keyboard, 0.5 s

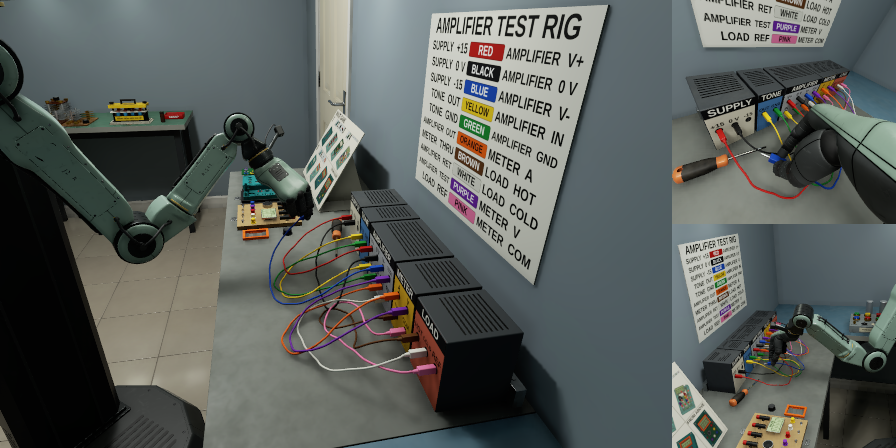R -83 445 976, 21 93 30, 70 8 -71, 0, tips 20 45 148, 22 70 150, 9 54 76, -14 52 67. Base. Camera 576, 0 44 90, 100 -1 0

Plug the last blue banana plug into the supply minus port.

> d57 f19 w4 e21 j3
